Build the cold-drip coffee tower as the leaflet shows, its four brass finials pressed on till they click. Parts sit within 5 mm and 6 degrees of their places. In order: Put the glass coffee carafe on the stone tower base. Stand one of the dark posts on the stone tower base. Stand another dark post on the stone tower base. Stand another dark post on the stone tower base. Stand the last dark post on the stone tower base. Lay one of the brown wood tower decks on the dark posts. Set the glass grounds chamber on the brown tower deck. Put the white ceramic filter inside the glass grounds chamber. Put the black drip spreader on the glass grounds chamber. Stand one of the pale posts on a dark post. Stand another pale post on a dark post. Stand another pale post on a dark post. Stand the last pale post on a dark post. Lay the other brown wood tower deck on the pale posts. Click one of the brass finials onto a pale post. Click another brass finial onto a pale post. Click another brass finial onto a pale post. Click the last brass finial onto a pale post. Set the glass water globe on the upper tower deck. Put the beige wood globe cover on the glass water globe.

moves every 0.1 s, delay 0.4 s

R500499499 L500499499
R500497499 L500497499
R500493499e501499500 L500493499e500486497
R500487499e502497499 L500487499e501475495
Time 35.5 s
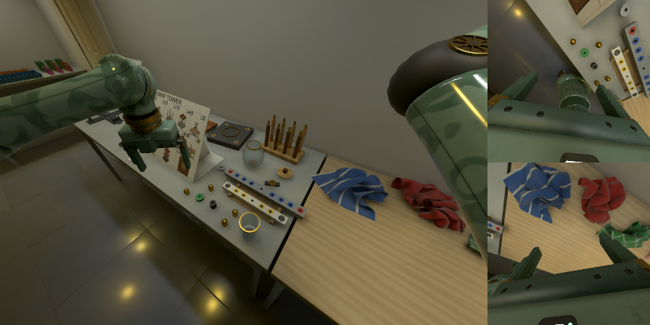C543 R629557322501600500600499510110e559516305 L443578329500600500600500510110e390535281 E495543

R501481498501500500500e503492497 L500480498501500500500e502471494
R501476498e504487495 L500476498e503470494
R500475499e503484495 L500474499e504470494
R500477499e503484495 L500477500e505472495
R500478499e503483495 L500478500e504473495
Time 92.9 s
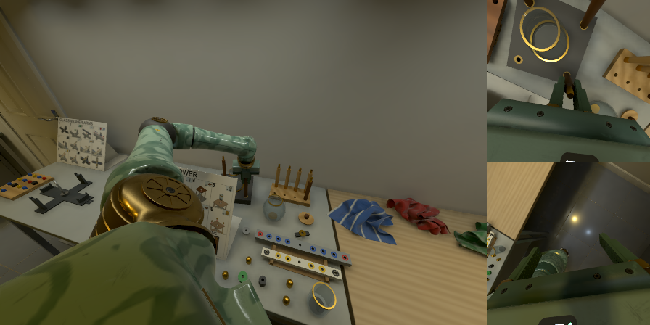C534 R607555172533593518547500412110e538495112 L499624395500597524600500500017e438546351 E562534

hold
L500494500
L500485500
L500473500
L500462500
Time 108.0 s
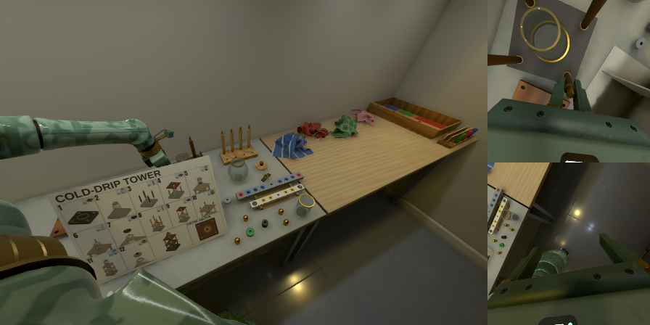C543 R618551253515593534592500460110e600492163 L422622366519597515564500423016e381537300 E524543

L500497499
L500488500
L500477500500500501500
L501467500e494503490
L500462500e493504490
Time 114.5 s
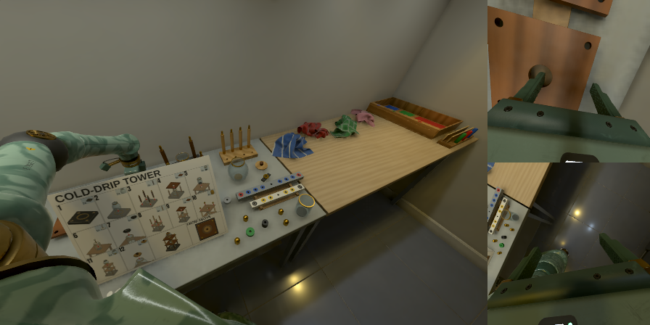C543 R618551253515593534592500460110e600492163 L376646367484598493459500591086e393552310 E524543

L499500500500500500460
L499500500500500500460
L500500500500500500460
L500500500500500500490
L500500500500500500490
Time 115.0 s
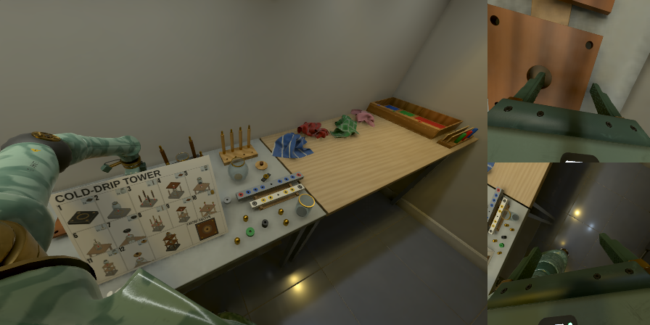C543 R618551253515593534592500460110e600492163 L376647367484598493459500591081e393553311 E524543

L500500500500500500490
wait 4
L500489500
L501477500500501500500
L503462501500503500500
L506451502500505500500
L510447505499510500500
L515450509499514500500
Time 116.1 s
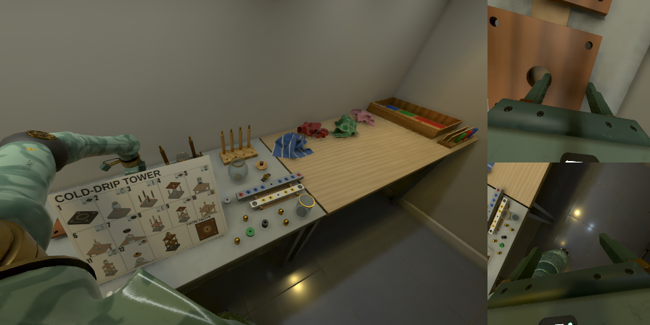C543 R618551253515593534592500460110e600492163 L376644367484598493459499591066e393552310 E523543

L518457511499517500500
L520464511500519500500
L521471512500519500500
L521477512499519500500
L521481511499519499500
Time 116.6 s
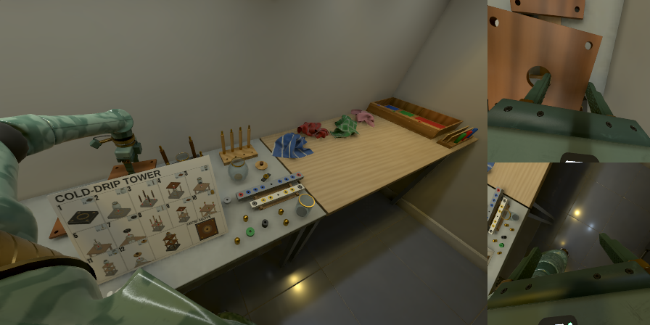C543 R618551253515593534592500460110e600492163 L381619370483598496476499597066e385542304 E524543

L521484511500519499500
L521486511500519500500
L520488511500518500500e509493509
L520489511500518500500
L521489511500519500500
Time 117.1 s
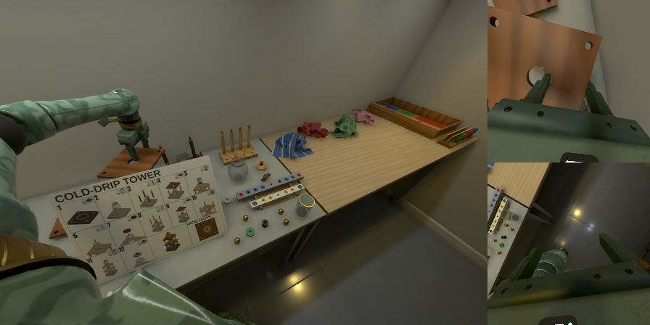C543 R618551253515593534592500460110e600492163 L392606377483599502512500599066e386538306 E523543

L521489511499519500500
L521489511499519500500
L521489511500519500500
L521490511500518500500
L521491511500518500500
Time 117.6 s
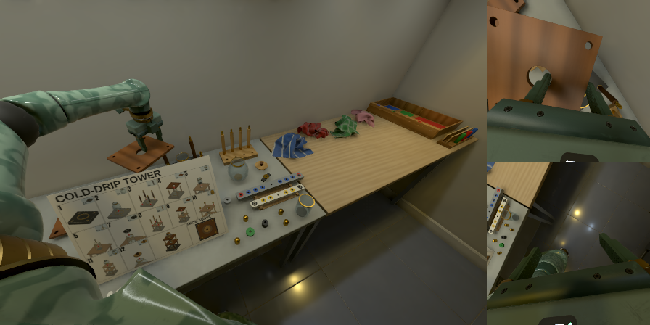C543 R618552253515593534592500460110e600492163 L403600383485599508547500588066e390536310 E523543

L520494510500518500500
L516501508500514500500
L512509506500510500500
L506515503500506500500
L503516501
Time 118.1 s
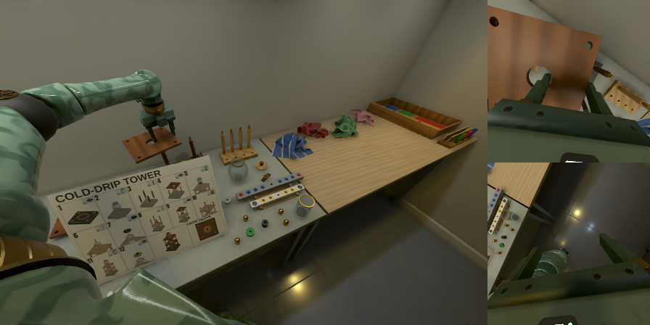C543 R618551253515593534592500460110e600492163 L415595390489599513575500566066e396535314 E524543

L501511500
hold
hold
L500498499500501500500
hold
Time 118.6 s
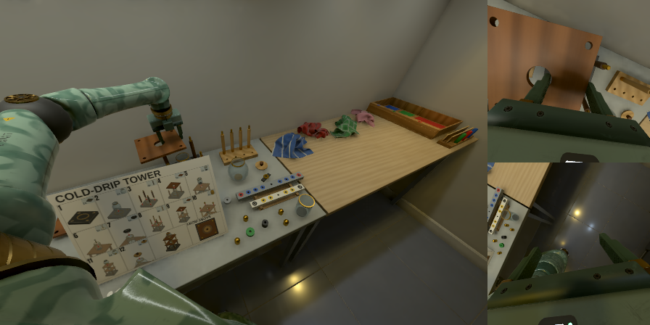C543 R618551253515593534592500460110e600492163 L419601392491599514583500556066e400537317 E524543

hold
L508499501500500501500
L519500503
L529501505
L535501506e523497512
L530503505501500501500e520498510
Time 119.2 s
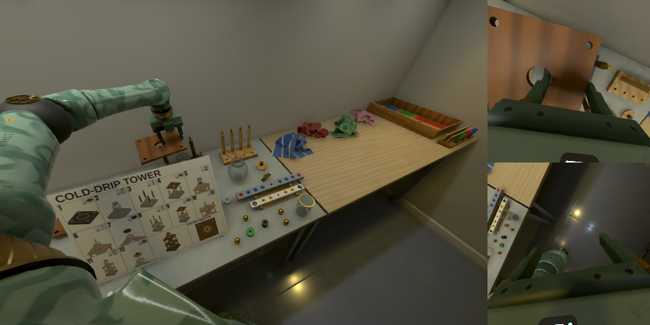C543 R618551253515593534592500460110e600492163 L419602392491599514583499555066e400538317 E524543

L521506503e514501506
L510511501e509504504
L503513500
L500512500
L500510499
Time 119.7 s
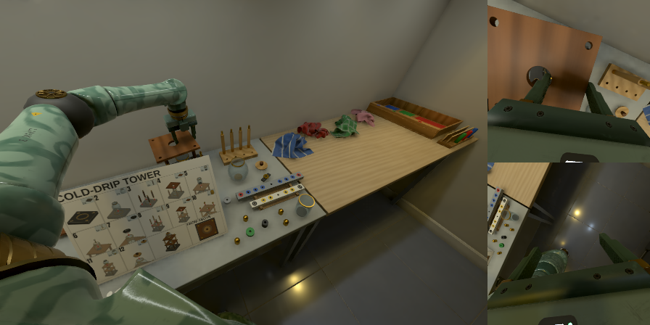C543 R618551253515593534592500460110e600492163 L433603395490598515583500555066e409537322 E524543

L500509499
L500510499
L499510499
L500509500
L500505500
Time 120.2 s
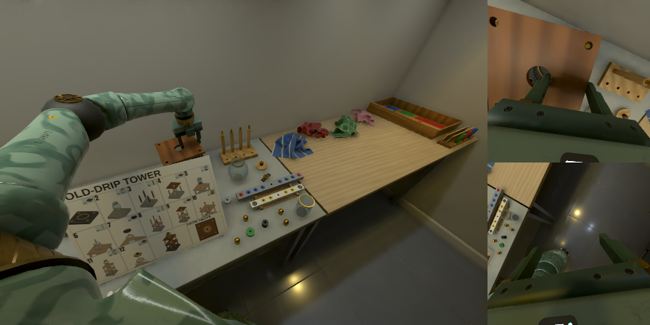C543 R618551253515593534592500460110e600492163 L436609396490598515583500555066e412540323 E524543

hold
hold
hold
L500501499500500500516
hold
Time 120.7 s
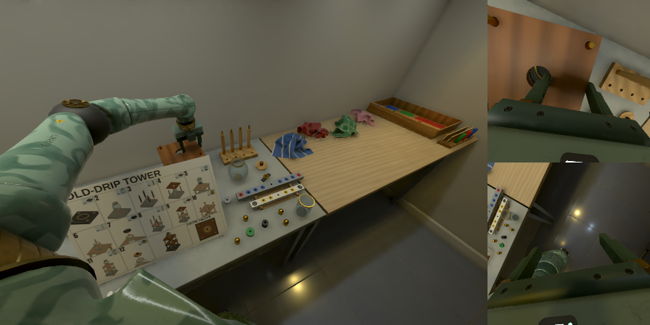C543 R618551253515593534592500460110e600492163 L436614396490598515583500555066e413542324 E524543

hold
hold
L500494500
L499484500
L501476499500501500500
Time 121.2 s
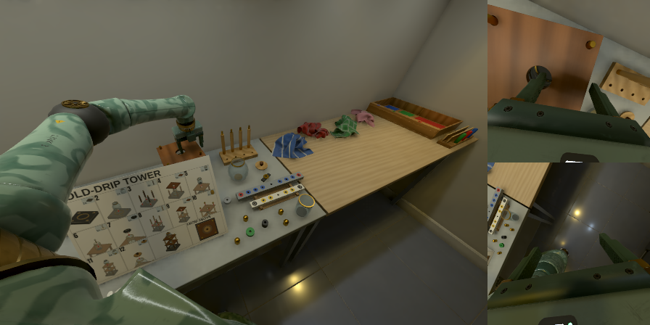C543 R618551253515593534592500460110e600492163 L436615395490598515583500555082e412542324 E523543

L504471498
L512474494500504500500
L523485488500508500500
L534495483500512500504
L542501479501515500500e504495502
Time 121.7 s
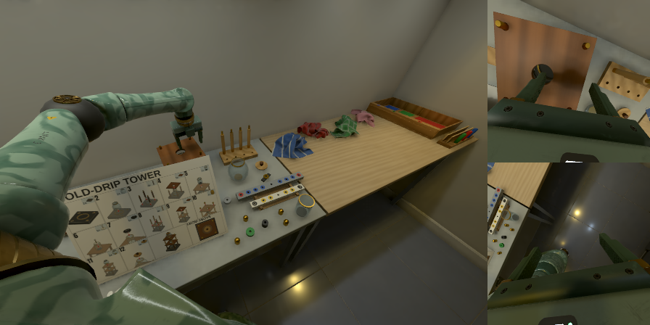C543 R618551253515593534592500460110e600492163 L437607395490598515584500554082e411540323 E524543

L547503476501517500500
L548503475500518500500
L548503476500517499500
L549504476501517499500
L548504476501517499500
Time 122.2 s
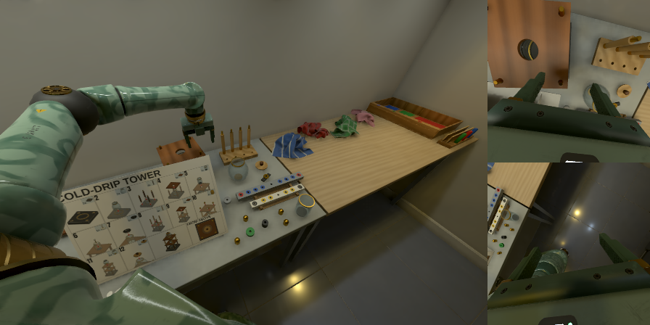C543 R618551253515593534592500460110e600492163 L454602387493598518593500536086e411535323 E524543

L548503475500518499500
L548503475501517500500
L548503475501517500500e527499506
L548503476501517499500e528500505
L548503476501517499500e530502504
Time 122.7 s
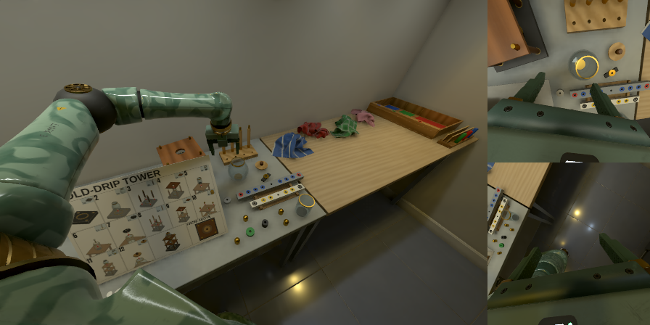C543 R618551253515593534592500460110e600492163 L480604375500598521600499504086e419536326 E524543

L548503475500517499500
L548503475501518500500
L548503476501518500500
L547503476501517499500
L548503475501517499500
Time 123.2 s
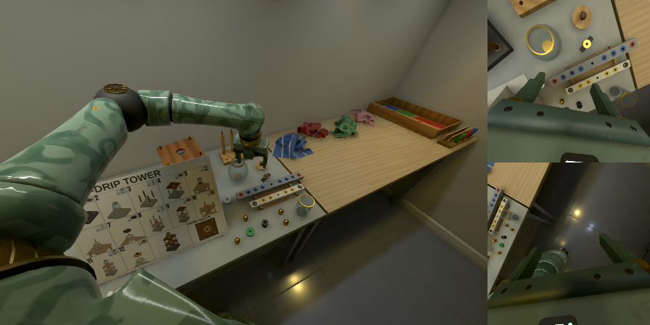C543 R618551253515593534592500460110e600492163 L507606362508597521596499472086e434537329 E524543

L548503475501517499500
L547503476501517499500
L546504476501516499500
L539508479501514499500
L528516485501510499500
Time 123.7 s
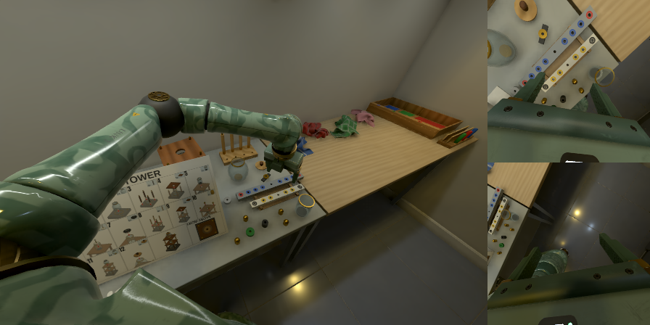C543 R618551253515593534592500460110e600492163 L534608349514597519582500442086e454540329 E524543

L516521492501506499500
L506521497
L501514499
L499506500500500500500
hold
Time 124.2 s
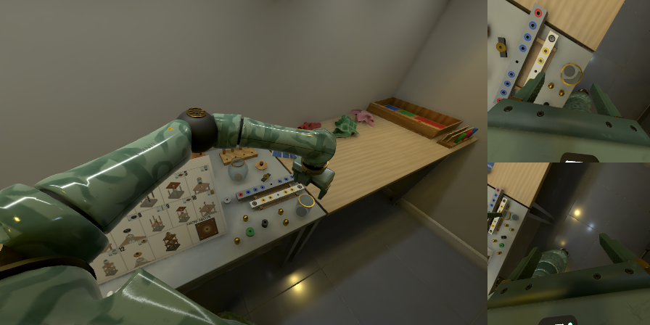C543 R618552253515593534592500460110e600492163 L554614339519597516565500424086e472546324 E523543

hold
hold
L502507500
L504515500
L504521500
L503523501e506511495
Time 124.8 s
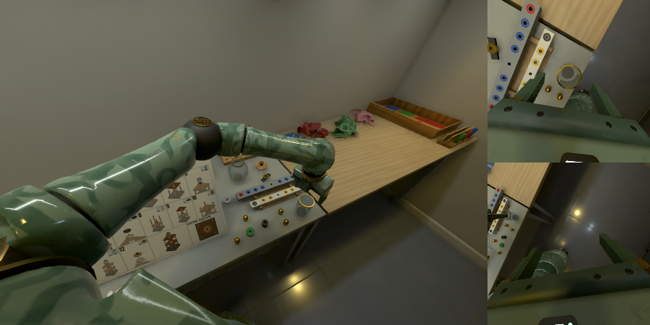C543 R618551253515593534592500460110e600492163 L555619338520597516564500423086e474551322 E524543

L501523501
L500519500
L500514499
L500509500
L500505499
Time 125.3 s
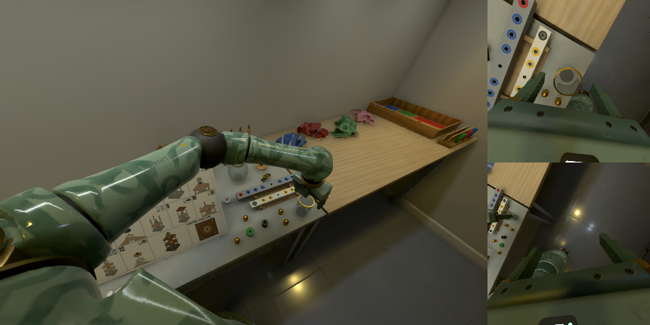C543 R618551253515593534592500460110e600492163 L556628339519597516564500423086e477555320 E523543

hold
hold
L500499500500500500460
L500499500500500500460
L500499500500500500460
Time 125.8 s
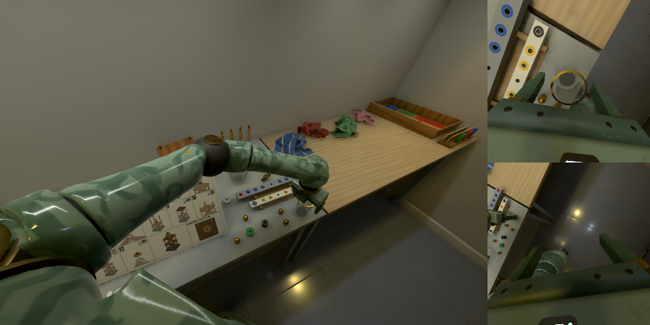C543 R618551253515593534592500460110e600492163 L556635339519597516564500423086e478559318 E524543

L499499500500500500490
L499499500500500500490
L500499500500500499490
hold
L500499500500500500500
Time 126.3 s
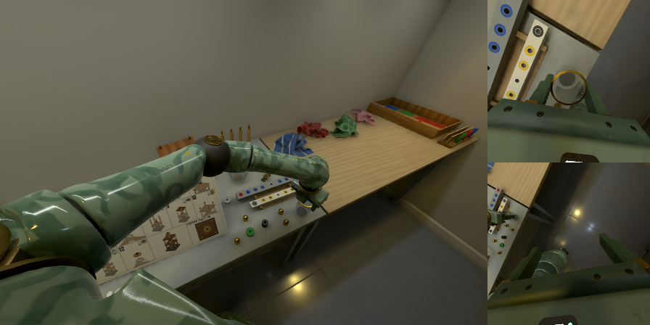C543 R617551253515593534592500460110e600492163 L556635338519597516564500423056e478559318 E524543

hold
hold
hold
L498490500
L496480501500499500500
L487474504500498500500
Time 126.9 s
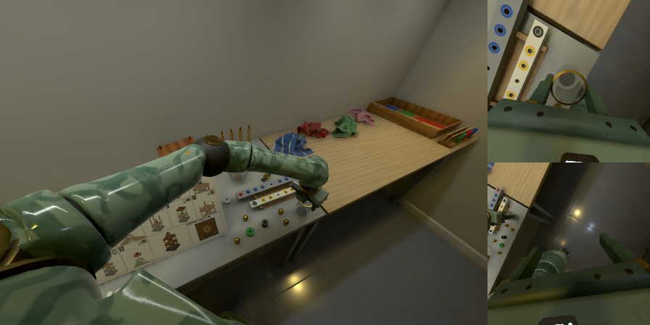C543 R617551253515593534592500460110e600492163 L556635339520597516564500423056e478559318 E524543

L477474509500496500500
L465476514500494500500
L456479517500493500500
L452480519500492501500e457481514
L452481519499491501500e458481510
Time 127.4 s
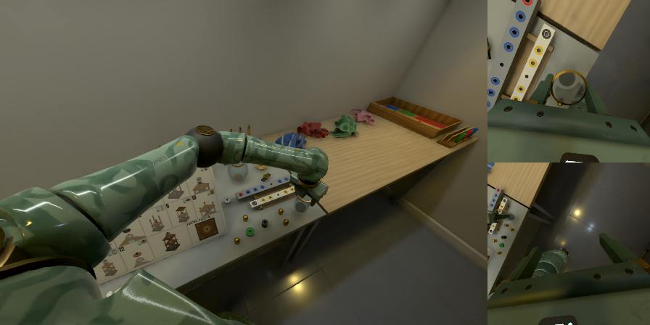C543 R617551253515593534592500460110e600492163 L553626340520597517565500424056e474555321 E523543

L452481519499491501500
L451481519500492500500
L451481519500492500500
L452480519500491501500
L452480520500491501500
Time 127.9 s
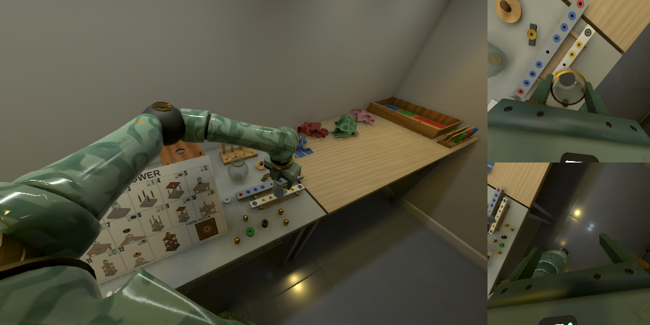C543 R618551253515593534592500460110e600492163 L529615349517597519576500435056e453546329 E524543

L452481519500492500500
L451481519500492500500
L452480519500491501500
L453480519500491501500
L453480519500492500500
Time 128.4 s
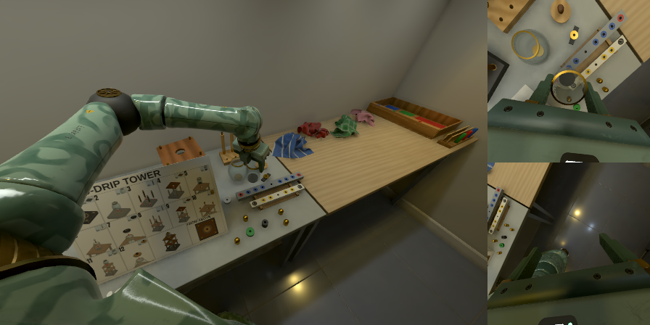C543 R618551253515593534592500460110e600492163 L503605359514597522585500447056e430539329 E524543

L452481519500492500500
L452480519500492500500
L453480519500492501500e478491487
L453480519500492501500
L453480519500491500500
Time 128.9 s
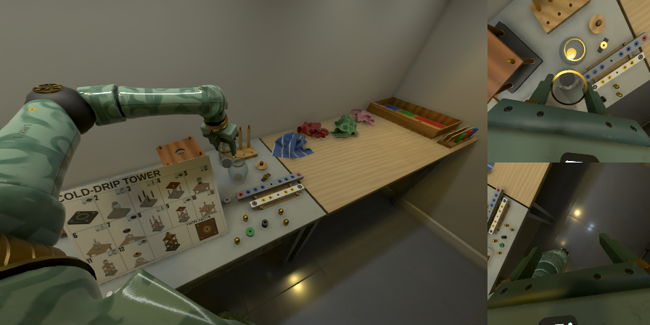C543 R618551253515593534592500460110e600492163 L477594369511597524592500461056e410535322 E523543

L453481519500491500500
L453480520501492500500
L454482519501492501500
L458490517501492501500
L464501514500493500500
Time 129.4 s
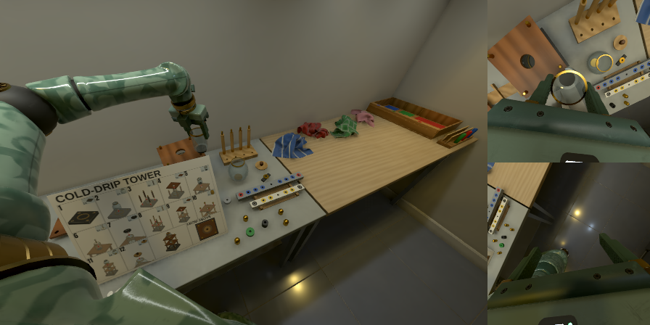C543 R618552253515593534592500460110e600492163 L451584379507597525597499476056e398532315 E523543

L474516510500495500500
L483526507
L492527503
L498520500
L500510499
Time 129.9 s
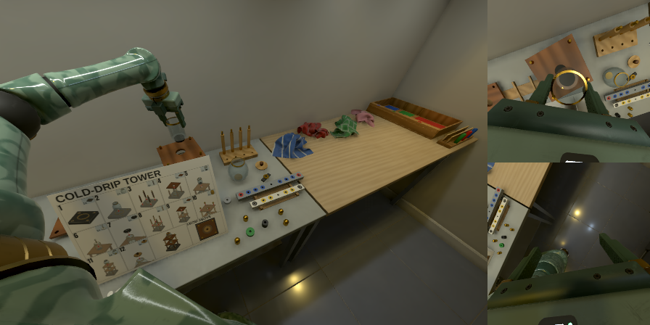C543 R618552253515593534592500460110e600492163 L429580388503597525599499489056e393532311 E523543

L500502499500499500500
hold
hold
L501505500
L501511500
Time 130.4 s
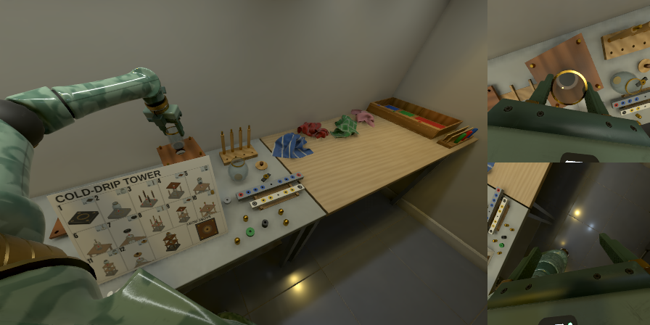C543 R618552253515593534592500460110e600492163 L425591389503597526600500490056e392536311 E523543

L501513500
L501510500
L500508499
L500507499
L500508499
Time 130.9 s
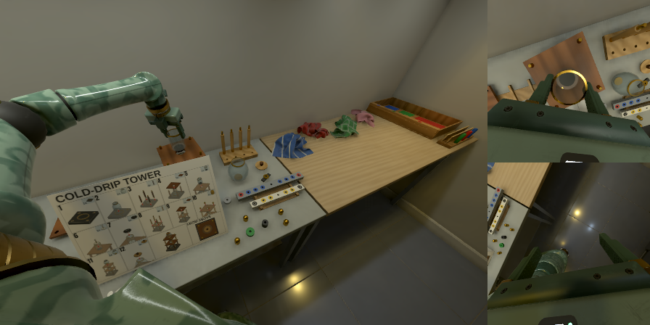C543 R618552253515593534592500460110e600492163 L426594389502597526600500491056e392537311 E523543

L500507500
L500504500
hold
hold
Re506510498
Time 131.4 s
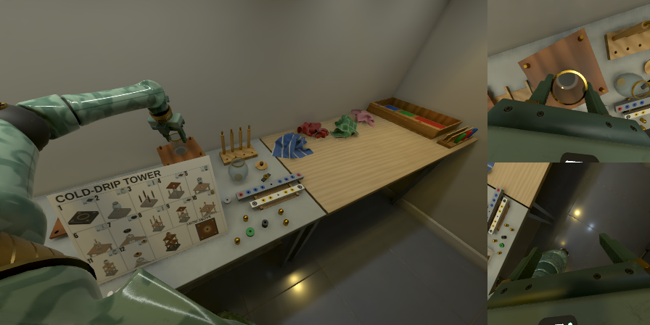C543 R618552253515593534592500460110e600492163 L426599389502597526600500491056e392539311 E524543

Re518525496 Le500497500
Re526535497
Re528538500
Re527539503
Re525538506
Re522537509
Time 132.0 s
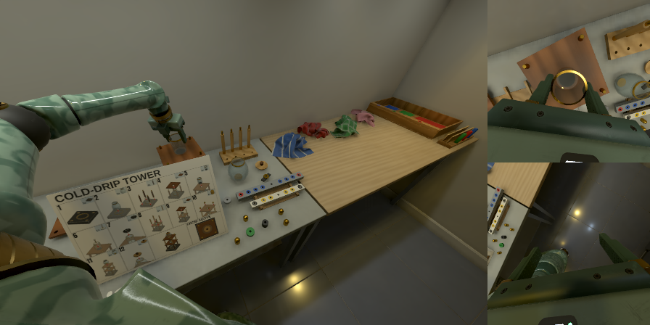C543 R617551253515593534592500460110e604496162 L426599389502597526600500491056e392538311 E524543

R501500499e519535511
Re516532512
Re513527512
Re510521511
Re508517510
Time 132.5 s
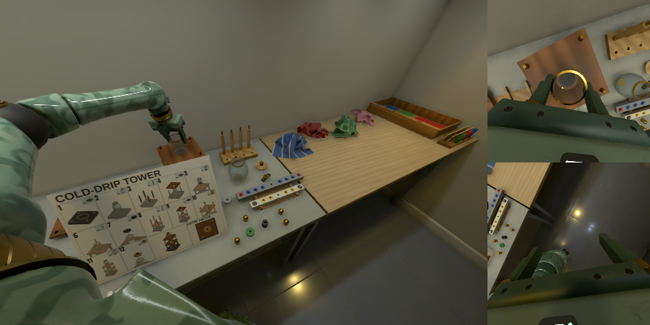C543 R617551253515593535592500460110e617517164 L426599389502597526600500491056e392538311 E524543

Re506513509
Re505511507
Re504508506
Re504507504
hold
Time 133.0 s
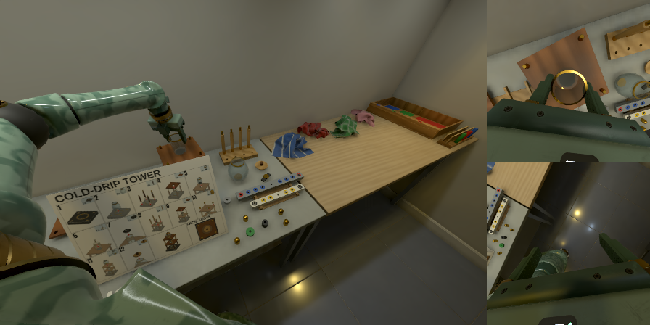C543 R618551253515593534592500460110e624531170 L426599389502597526600500491056e392538311 E523543

R500499500e503505503
Re503504504
hold
hold
hold
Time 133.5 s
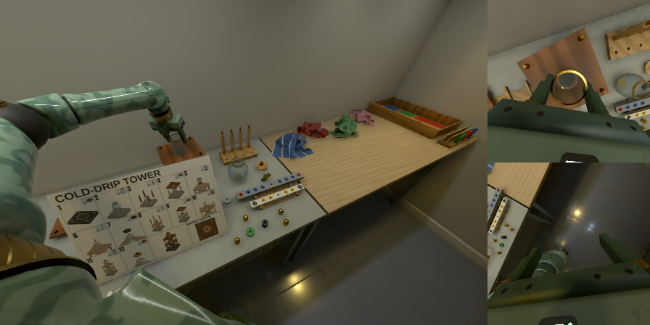C543 R618551253515593534592500460110e625535173 L426599389502597526600500491056e392538311 E524543

L500501500500500500521
hold
hold
hold
L500497499
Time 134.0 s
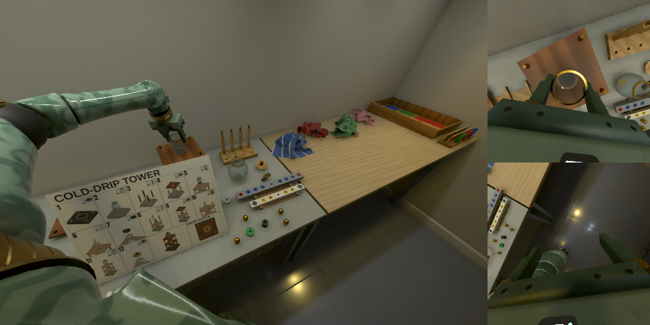C543 R618551253515593534592500460110e626536174 L426599389502597526600500491056e392538311 E524543

L500489499
L500479500
L500469498501501500500
L500464493
L502466481501503500500
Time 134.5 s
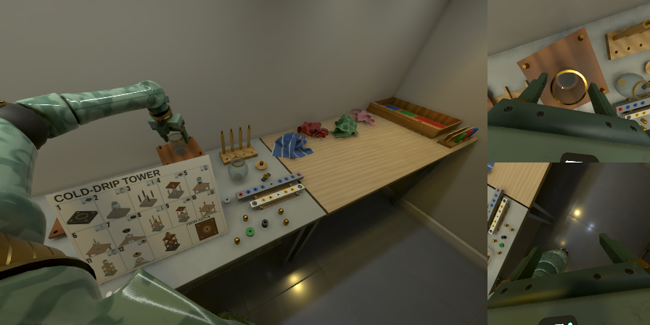C543 R618551253515593534592500460110e626536174 L426599389502597525600500491077e392538311 E523543

L504471470501505500500
L505473462502506500500
L505474458502507499500
L506475456502507499500
L506475455502507499500
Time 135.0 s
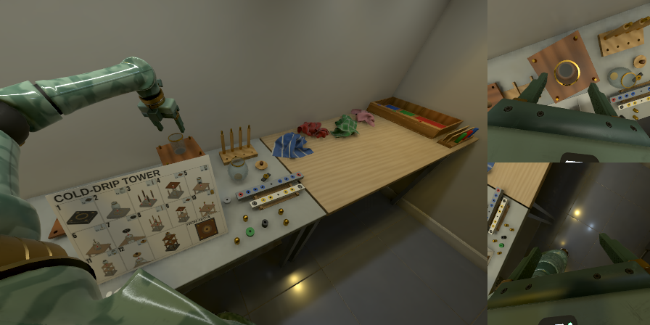C543 R618551253515593534592500460110e626536173 L427582383504596527599500488077e389534308 E523543

L506475455502507500500
L506474456501507500500
L506475456501507499500
L506476456501507499500
L506477459501506499500
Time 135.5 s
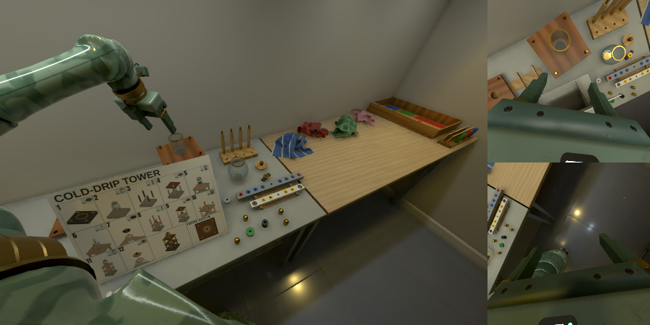C543 R618551253515593534592500460110e626536174 L430568361508594532597500475077e378535295 E523543

L505479464501506500500
L504484473501505500500
L503490482
L501495491
hold
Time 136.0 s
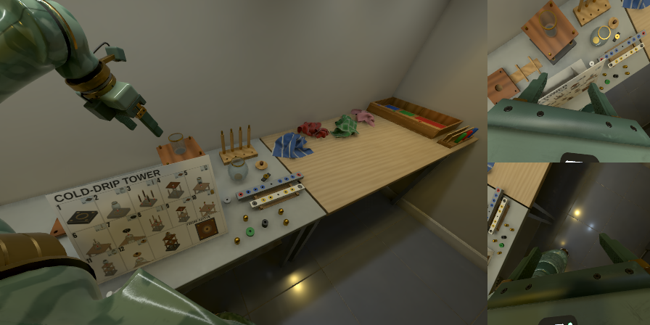C543 R618551253515593534592500460110e626536174 L434555338513593535593500464077e372537286 E524543

hold
hold
L500500500500501500500 B500500502
B500502507
B500503515
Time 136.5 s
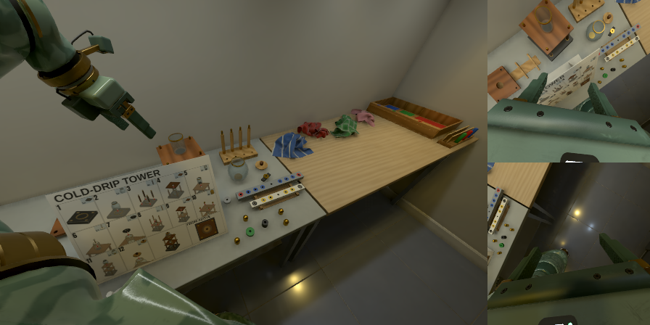C543 R618551253515593534592500460110e626536174 L434551332514593535592501461077e371537284 E524543

B500505523
B500506530
B501508536
B501509543
B500510550
